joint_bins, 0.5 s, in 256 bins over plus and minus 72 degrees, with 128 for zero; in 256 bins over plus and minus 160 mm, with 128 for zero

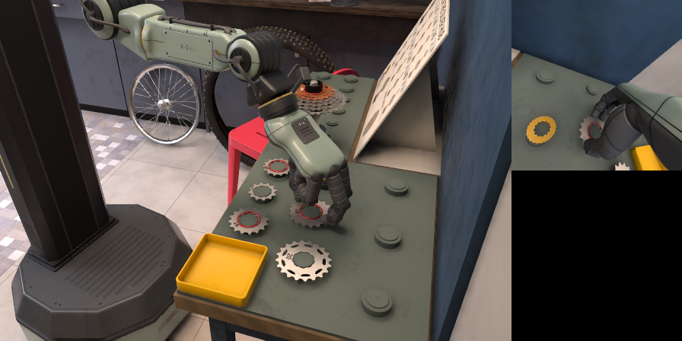R joints 7 32 61 -8 -57 14, 788 -87 30, 1 0 -100, 95 -31 1, 49, tips 19 21 148, 31 86 150, 8 93 150, -14 51 68. Torso joints 697. Camera 1033 -659 530, -44 69 -57, 85 52 -3

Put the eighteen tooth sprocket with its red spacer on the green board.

128 128 128 128 128 128 141 128 115 129 129 138 128 128 135 129 128 126 136 128
